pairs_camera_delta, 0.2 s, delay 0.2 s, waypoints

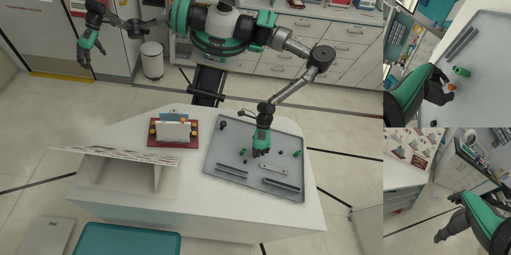R -455 -323 950, -8 54 84, -45 73 -51, 96, tips 15 -12 123, 21 106 124, 4 106 125, -13 107 122, -28 104 102. L 304 118 951, 14 62 77, 27 -77 57, 16, tips 15 -25 124, 15 -68 126, 6 -43 74, -10 -40 66, -22 -39 59. Base. Camera 868, 8 -55 -83

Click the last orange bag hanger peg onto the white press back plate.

R: position x=+0 y=+0 z=+0 rotation rx=+0.3 ry=-0.3 rz=-0.2 thumb thumb_x=+0 thumb_y=+0 thumb_z=+0 | L: position x=+0 y=+3 z=+4 rotation rx=-0.7 ry=+0.3 rz=-0.1 grip=-12 thumb thumb_x=+0 thumb_y=-8 thumb_z=+0 index index_x=+1 index_y=+11 index_z=+0 middle middle_x=+0 middle_y=+0 middle_z=+0 ring ring_x=+0 ring_y=+0 ring_z=+0 little little_x=+0 little_y=+0 little_z=+0 | base forward=+0 left=+0 turn_left=+0.0
